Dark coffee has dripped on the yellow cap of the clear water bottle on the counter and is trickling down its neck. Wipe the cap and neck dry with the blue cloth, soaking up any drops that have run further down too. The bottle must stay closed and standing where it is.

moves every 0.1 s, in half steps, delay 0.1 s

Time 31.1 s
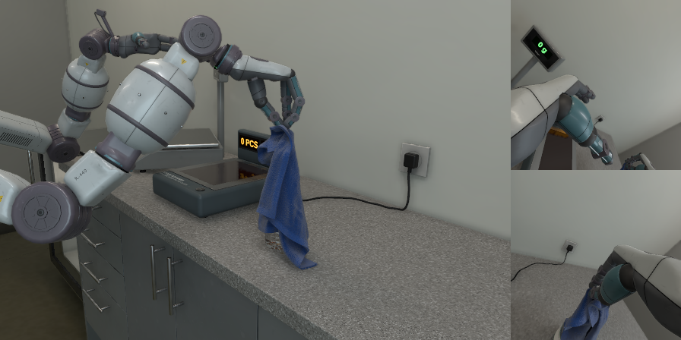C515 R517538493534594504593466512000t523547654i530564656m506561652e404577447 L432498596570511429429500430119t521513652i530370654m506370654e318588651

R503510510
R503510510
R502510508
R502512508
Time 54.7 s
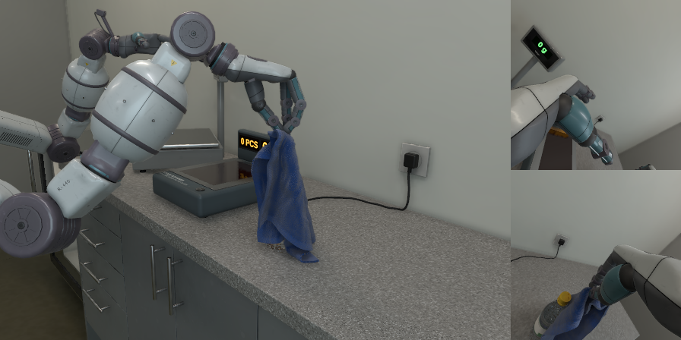C515 R516536474534594504593466512000t523547654i530565656m506561652e402578436 L432498596570511429429500430119t521513652i530370654m506370654e318588651

R500502513
R500504529
R502506541
R501506544
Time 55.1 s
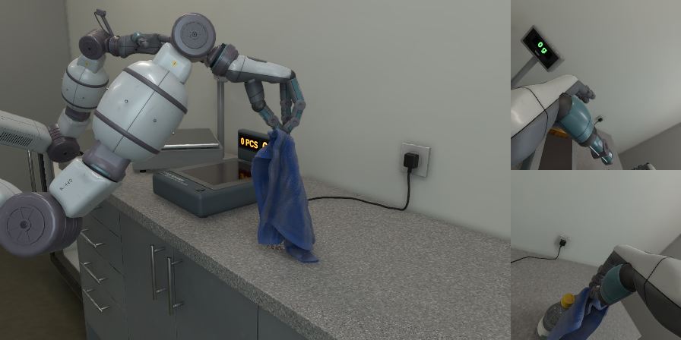C515 R516537478534594504593466512000t523547654i530565656m506561652e403578439 L432498596570511429429500430119t521513652i530370654m506370654e318588651

R499508540
R497510535
R497512530
R496514529
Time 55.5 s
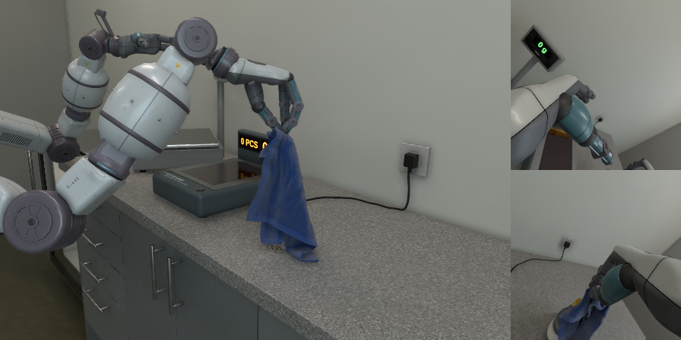C515 R516539486534594504593466512000t523547654i530565656m506561652e403579443 L432498596570511429429500430119t521513652i530370654m506370654e318588651

R498516523
R498518519e497510499
R499518512
R498520505
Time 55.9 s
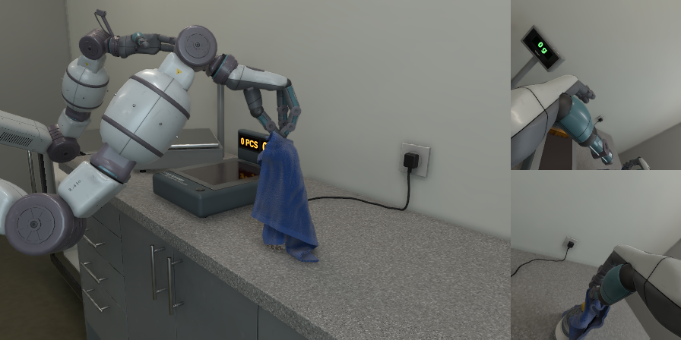C515 R515543490534594504593466512000t523547654i530565656m506561652e402582444 L432499596570511429429500430119t521513652i530370654m506370654e319588651

R499520503
R499520503
R500518500
R500516500
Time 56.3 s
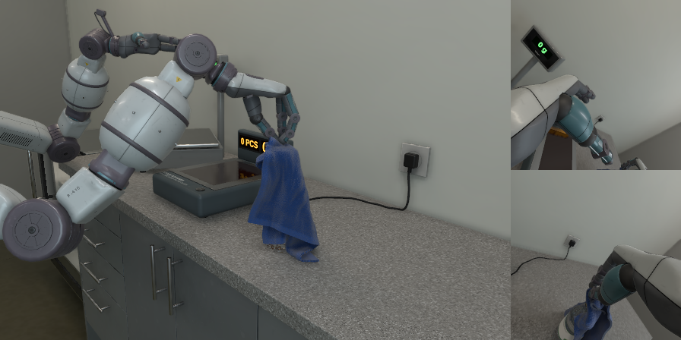C515 R515547490534594504593466512000t523547654i530565656m506561652e401584443 L432498596570511429429500430119t521513652i530370654m506370654e319588651

R501516497
R501516497
hold
hold
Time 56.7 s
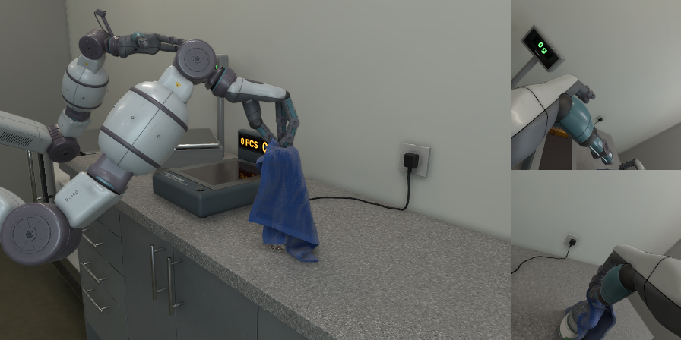C515 R515548490534594504593466512000t523547654i530565656m506561652e400586443 L432498596570511429429500430119t521513652i530370654m506370654e319588651

R502508499
hold
hold
hold
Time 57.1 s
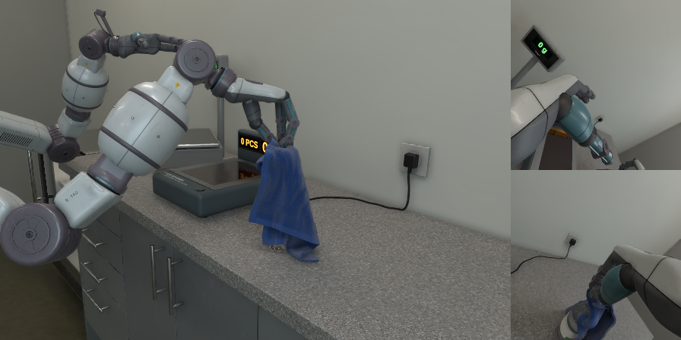C515 R515548490534594504593466512000t523547654i530565656m506561652e400586443 L432498596570511429429500430119t521513652i530370654m506370654e319588651

hold
hold
hold
hold
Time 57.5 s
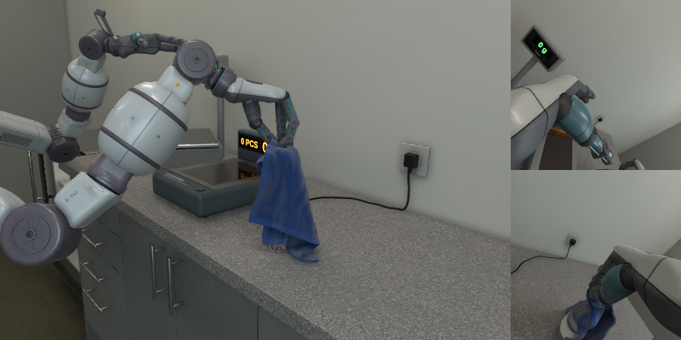C515 R515548490534594504593466512000t523547654i530565656m506561652e400586443 L432498596570511429429500430119t521513652i530370654m506370654e319588651

hold
hold
hold
hold
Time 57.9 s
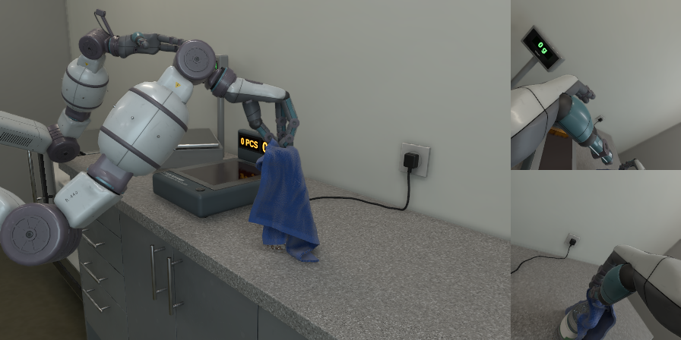C515 R515548490534594504593466512000t523547654i530565656m506561652e400586443 L432498596570511429429500430119t521513652i530370654m506370654e319588651

hold
hold
hold
hold
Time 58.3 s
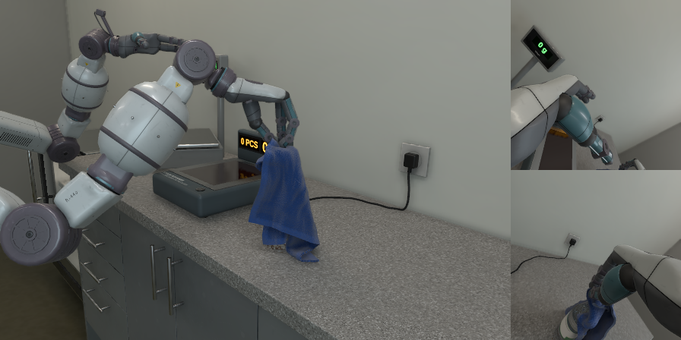C515 R515548490534594504593466512000t523547654i530565656m506561652e400586443 L432498596570511429429500430119t521513652i530370654m506370654e319588651

hold
hold
hold
hold
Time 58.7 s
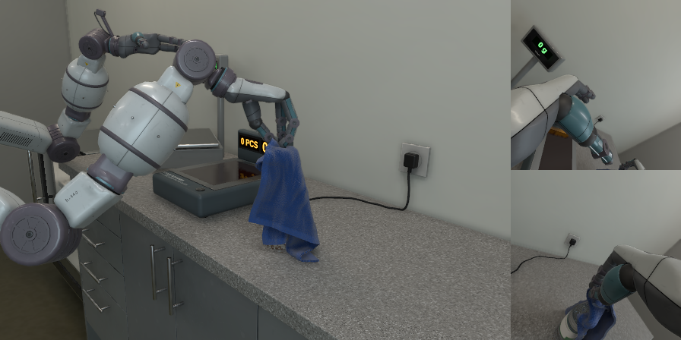C515 R515548490534594504593466512000t523547654i530565656m506561652e400586443 L432498596570511429429500430119t521513652i530370654m506370654e319588651

hold
hold
hold
hold
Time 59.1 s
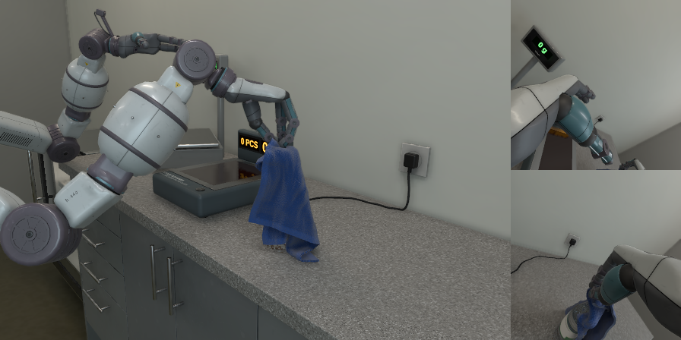C515 R515548490534594504593466512000t523547654i530565656m506561652e400586443 L432498596570511429429500430119t521513652i530370654m506370654e319588651

hold
hold
hold
hold
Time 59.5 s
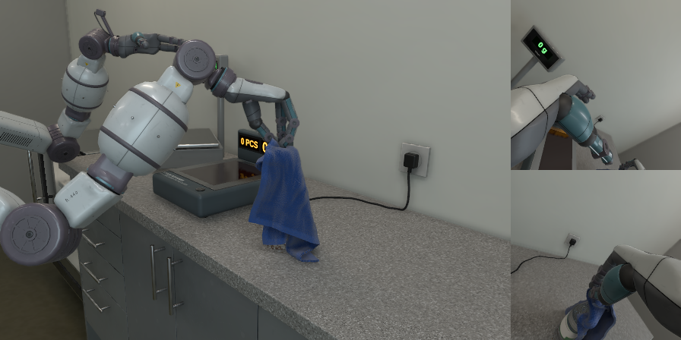C515 R515548490534594504593466512000t523547654i530565656m506561652e400586443 L432498596570511429429500430119t521513652i530370654m506370654e319588651

hold
hold
hold
hold
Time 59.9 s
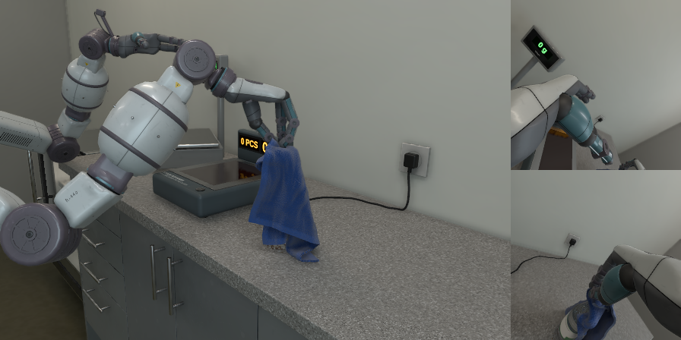C515 R515548490534594504593466512000t523547654i530565656m506561652e400586443 L432498596570511429429500430119t521513652i530370654m506370654e319588651

hold
R502500499
R502494499
R503488501
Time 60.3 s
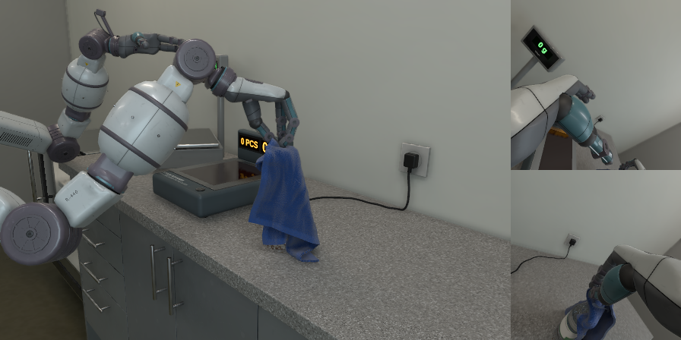C515 R515548490534594504593466512000t523547654i530565656m506561652e401585443 L432498596570511429429500430119t521513652i530370654m506370654e319588651

R502484499
R501478497
R500472496
R501470488
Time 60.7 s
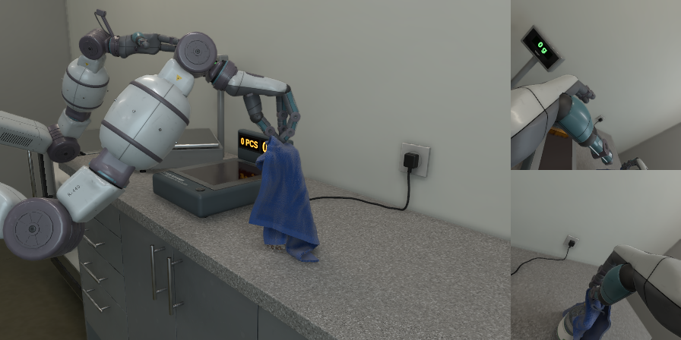C515 R515543490534594504593466512000t523547654i530565656m506561652e402582444 L432498596570511429429500430119t521513652i530370654m506370654e319588651

R502472481
R503476470
R503482461
R500492453
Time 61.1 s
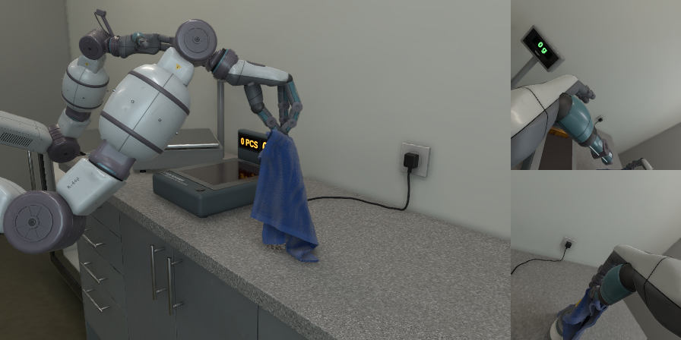C515 R516538484534594504593466512000t523547654i530565656m506561652e403579441 L432498596570511429429500430119t521513652i530370654m506370654e319588651

R495500449
R493504452
R493504463
R496502478
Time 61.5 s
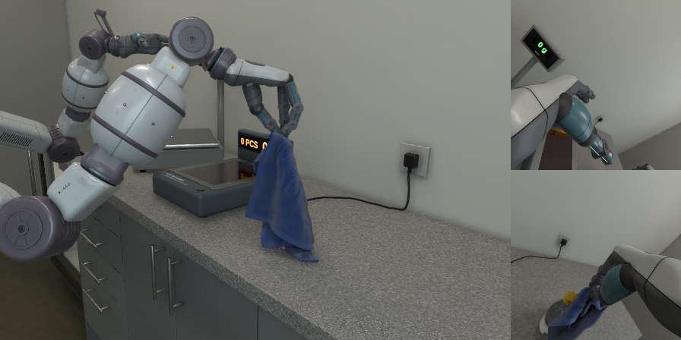C515 R515539475534594505593466512000t523547654i530565656m506561652e402580436 L432498596570511429429500430119t521513652i530370654m506370654e319588651

hold
hold
hold
hold
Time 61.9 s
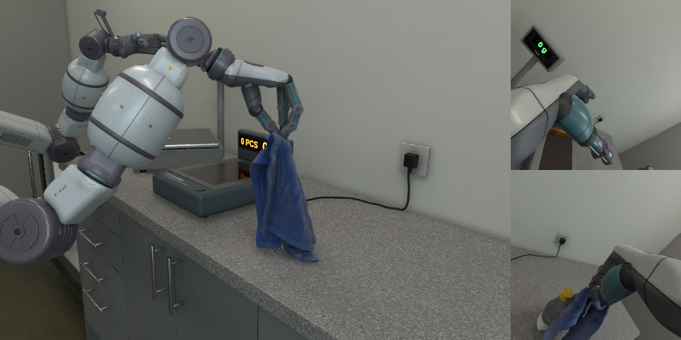C515 R515539474534594504593466512000t523547654i530565656m506561652e401580435 L432498596570511429429500430119t521513652i530370654m506370654e319588651

hold
hold
hold
hold
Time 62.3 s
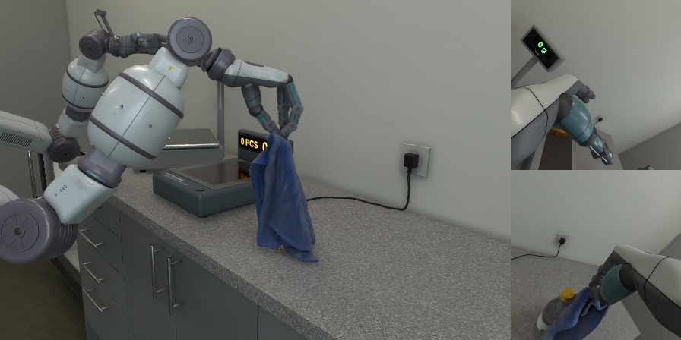C515 R514539474534594504593466512000t523547654i530565656m506561652e401580435 L432498596570511429429500430119t521513652i530370654m506370654e319588651

hold
hold
hold
hold
